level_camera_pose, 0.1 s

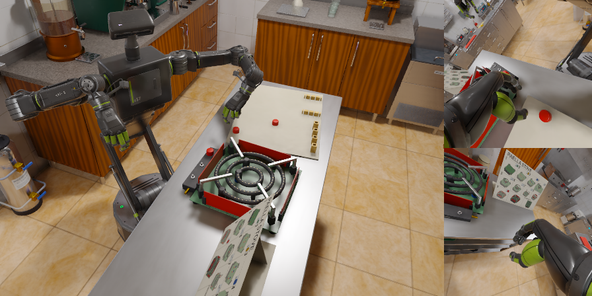R -334 781 914, 0 100 0, 63 0 -78, 24, tips 15 28 125, 23 66 125, 6 66 125, -10 40 66, -22 39 59. L 76 929 1289, 1 100 -1, 77 0 64, 47, tips 15 -16 124, 24 -78 125, 6 -78 125, -10 -40 66, -21 -40 60. Base. Camera 1948, 2 65 76, 100 -3 0
R416695479500600500563500422024t500500500i500500500m500500500r500500500l500500500 L519732572501600499577500564047t500500500i500500500m500500500r500500500l500500500 B500500500

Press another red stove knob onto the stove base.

Rt499500500 L524739581501600500585499552047l501500500
